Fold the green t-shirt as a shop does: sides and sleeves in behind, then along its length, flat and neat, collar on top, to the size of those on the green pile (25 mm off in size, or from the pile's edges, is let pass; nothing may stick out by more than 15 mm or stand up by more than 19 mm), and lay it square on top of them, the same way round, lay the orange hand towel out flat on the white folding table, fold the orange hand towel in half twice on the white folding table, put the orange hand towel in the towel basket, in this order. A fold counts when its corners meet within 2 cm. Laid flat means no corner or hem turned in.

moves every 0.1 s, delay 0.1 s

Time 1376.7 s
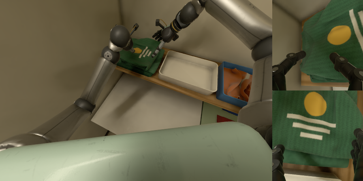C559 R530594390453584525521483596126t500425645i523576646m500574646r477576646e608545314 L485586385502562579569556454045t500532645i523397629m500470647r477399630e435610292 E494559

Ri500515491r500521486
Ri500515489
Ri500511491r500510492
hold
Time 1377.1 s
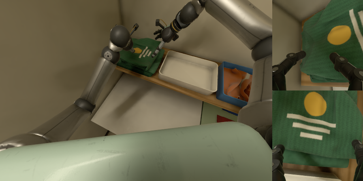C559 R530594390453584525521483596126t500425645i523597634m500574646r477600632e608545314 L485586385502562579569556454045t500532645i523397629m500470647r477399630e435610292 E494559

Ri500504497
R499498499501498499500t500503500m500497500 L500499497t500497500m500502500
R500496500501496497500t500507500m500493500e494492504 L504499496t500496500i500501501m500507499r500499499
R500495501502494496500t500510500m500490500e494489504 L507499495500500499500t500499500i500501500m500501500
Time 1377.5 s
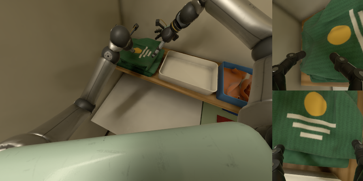C559 R530593390453585525519482597126t500426645i523603629m500572647r477602629e607544314 L486586385502562579569556454043t500531645i523397629m500471647r477399630e435610292 E494559

R501495502502493496500t500511500m500489500e491487505 L508500495499500499500t500497500m500504500
R501495502502493496500t500510500m500489500e492487504 L508500494t500500501i500499499m500498500r500498498
R501495502503493496500t500508500m500489500e492489504 L508500495499501499500t500500501m500499500
R501495501503492495500t500506500m500489500e491487504 L508500495t500501500e510502498
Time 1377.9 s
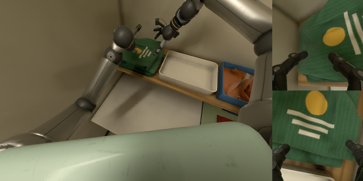C559 R531592391455586523509479597106t500437645i523603629m500561647r477602629e605540315 L489586383502563578570555454038t500529645i523398629m500474646r477399631e437609292 E494559

R501496502503492495500t500505500m500489500e490484504 L509501494r500497497
R501496502503492495500t500506500m500489500e490483503 L509501493499500499500
R501496502503492495500t500507499m500489500e489485504 L509501494499501499500
R501496503503491495500t500508499m500488500 L509501494499501499500
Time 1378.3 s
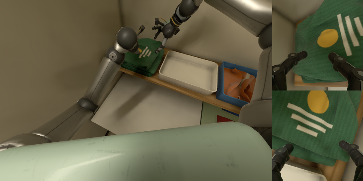C559 R532590393459589521494474596084t500444646i523603629m500546647r477602629e602532316 L494587381504564577570553452040t500530645i523397629m500472646r477400631e440610292 E494559

R502497503503491494500t500509500m500488500 L510501494499501499500
R502498503503491494500t500509500m500488500 L511501494499501499500
R501497503503491494500t500509500m500495500e487486503 L511501494498501499500
R502497503504490494500t500509500m500495500 L510502494
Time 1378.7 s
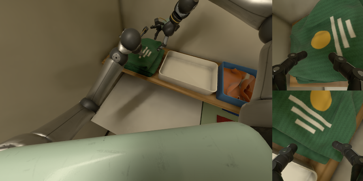C559 R533590395463591520480471594065t500452645i523603629m500534647r477602629e599530317 L498588379506565576570552451040t500530645i523397629m500472646r477400631e442610292 E494559

R502497503505490494500t500509500m500496500 L510502493498501499500
R502499502505491495500t500510500 L510502493498501499500
R502500503505491495500t500511500 L511503493498501499500
R503501503506490495500t500507499i500499501m500488497r500499501 L511504494498501500500
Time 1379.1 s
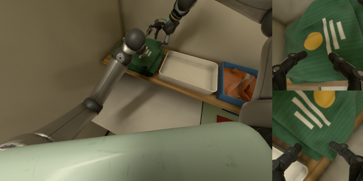C559 R535589397468592521463467587048t500463645i523603629m500529647r477602629e596525318 L504589377508567574570549448040t500530645i523397629m500472646r477400631e446610292 E494559

R503501503507490495500t500501500i500500499m500499500r500501500 L511504494498501500500
R503501503506491496500t500502500i500500499 L511503493498501499500
R503502503506491496500t500503500i500501499m500505501 L511504493498501499500
R503502503506491496500t500503500e499498500 L510504494
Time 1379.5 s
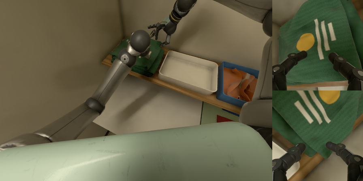C559 R537590399470592525448462577041t500468645i523602629m500526647r477603629e596525317 L509592375509569571569547445040t500530645i523397629m500472646r477400631e449610291 E494559

R503503503506491496500i500500501 L509504494499501500500
R502503503506491496500i500499501 L509504494498501499500
R503504502506492496500i500499501 L509505494498501499500
R503504502505492496500 L509505495498501499500
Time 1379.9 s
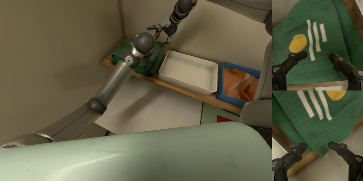C559 R538592401472591529436460565040t500470645i523603629m500528647r477602630e598524316 L514594373511571569569545443040t500530645i523397629m500472646r477400631e451610291 E494559

R503504503505492496500i500502498 L508505495
R502504503505492496500 L508505494499501500500
R502504502505493497500 L507505495498501500500
R503504502505493497500 L507504495
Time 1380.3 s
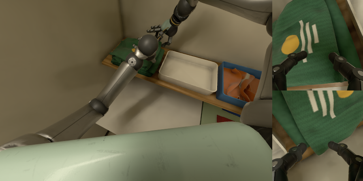C559 R540594403473591532428459556040t500470645i523600631m500528647r477602630e598525316 L518596371512572568568544442040t500530645i523397629m500472646r477400631e452610290 E494559

R503505502505493497500 L507504495499501499500
R503505501504494497500 L507504495499501499500
R502505502504494497500 L506504496
R501503502504495497500 L505503496499500500500
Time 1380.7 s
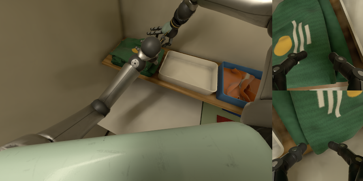C559 R541597405474590536421459545040t500470645i523600631m500528647r477602630e600526316 L521599370513574566568542440040t500530645i523397629m500472646r477400631e455611289 E494559

hold
R499499498
hold
R499499498
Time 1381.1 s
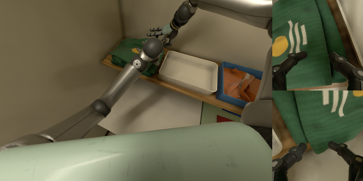C559 R542598405475589538418460540040t500470645i523600631m500528647r477602630e600526315 L523600369513575565568541439040t500530645i523397629m500472646r477400631e455610289 E494559

R499501498 L499501499
R499506498 L499506499
R498511499 L499510499
R498514499e497505503 L498512499500501499500
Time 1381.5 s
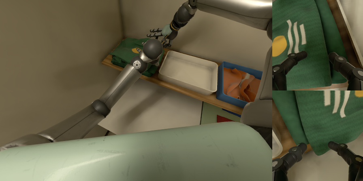C559 R542600405474589538418459540040t500470645i523600631m500528647r477602630e601527315 L523602369513575565568541439040t500530645i523397629m500472646r477400631e455611289 E494559

R498515498 L498513499
R498514497 L498514499
R498514498 L498513499
R498513498501499500500 L499511499
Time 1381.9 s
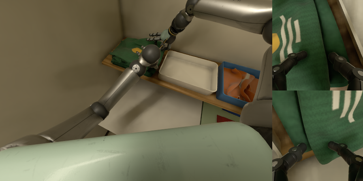C559 R542608405474589538418460540040t500470645i523600631m500528647r477602630e601530316 L523608370514574565568541439039t500529644i523397629m500472646r477400631e452614287 E494559

R499509498 L498510499
R499504499500500500500 L498508499499500501500
hold
Lt500505502
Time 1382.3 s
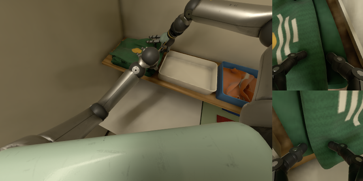C559 R542610406474589538418459540039t500471645i523600631m500528647r477602630e600532317 L523609370515574565568540439036t500526643i523397629m500472646r477400631e452614287 E494559

Lt500506502
Rt500502500i500502498m500497500r500501499 L497504501t500501502m500503500r500498498
R498501500t500504500m500495500 Lt500498501m500504500
R497500501 L496503502500500502500m500504500
R496500501500500501500t500504500m500495500 L496503502500500503500t500497501m500504500
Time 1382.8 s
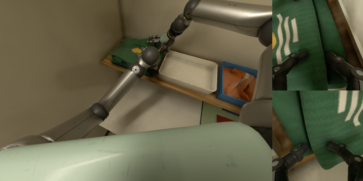C559 R541610406474589538418459540034t500473645i523600632m500525647r477601631e600532318 L523609370515575565568540438032t500524644i523397629m500475646r477400632e452614287 E494559

Rt500504500m500495500 L496502502t500497501m500504500
R498499500500500501500t500504500m500495500 Lm500504500
R497499500t500504501m500495500 L497502500501499502500t500497501m500504500
R497499499501500501500t500504501m500495500 L496502500t500497501m500504500
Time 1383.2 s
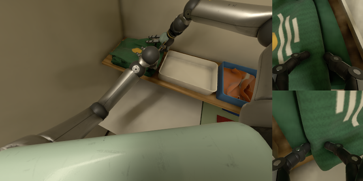C559 R540610406473589538418458540023t500478645i523600632m500519647r477601631e600532317 L522609370513575565567542439022t500519644i523397629m500479646r477400632e452613287 E494559

R497499499501500501500t500504500m500495500 Lt500497501m500504500
R498500499501500501500t500505500m500495500 L496502500501500501500t500497501m500504500
R498500500t500505500m500495500 L497502500501500502500t500496500m500505500
R498500500500500501500t500505500m500494500 L496502500m500505500
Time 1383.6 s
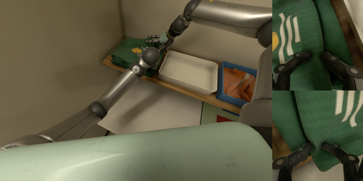C559 R540610406472588539419457539015t500482645i523600632m500515647r477601631e601533317 L521610371512574566567543440015t500515644i523397629m500482647r477400632e451613288 E494559

R497500499500500501500t500505500m500494500 L497502500t500496501m500505500
R498501499501500501500t500505500m500494500 L497503500501500501500m500506500
R498502499501500501500t500505500m500493499 L497503500t500497501m500506500
Rt500505500m500493499 L496504500501500502500t500496500m500507499
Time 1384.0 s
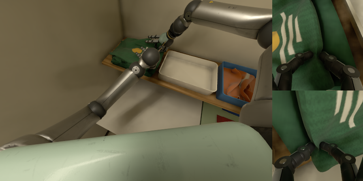C559 R539611407471587539420455539006t500487645i523600632m500511648r477601631e601533317 L521610371511573567566545440008t500511645i523397629m500485648r477400632e450613288 E494559

R499502499500500501500t500506500m500492499 L496505501t500495500m500508499
Rt500506500m500497499 Lm500509498
Rt500506498m500490496 Lt500500501m500504498
Rt500519490i500500499m500470483r500499501 Lt500489495i500503503m500522490r500498499
